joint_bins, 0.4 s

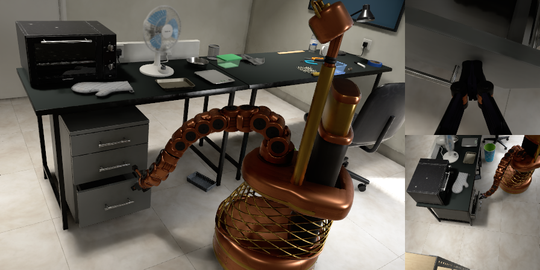R joints 2 33 -11 14 -99 12 131, 762 12 239, 59 -38 -71, -43 -89 12, 0. Torso joints 284. Camera 143 1538 1469, 16 -87 -47, -97 -23 11

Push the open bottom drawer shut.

119 131 144 120 136 122 95 0 129
